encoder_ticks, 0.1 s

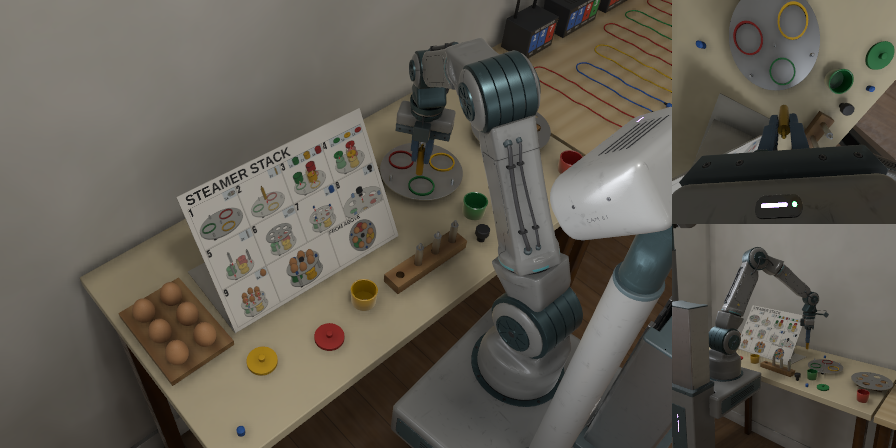R joints 6 22 -26 107 12 53 -155, 476 -217 163, 0 0 -100, -89 -46 0, 15. Torso joints 536. Base. Camera -162 700 1187, 46 -48 -75, -72 -70 0
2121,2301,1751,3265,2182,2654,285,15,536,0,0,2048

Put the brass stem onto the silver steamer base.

2210,2370,1808,3165,2175,2680,114,0,536,0,0,2048
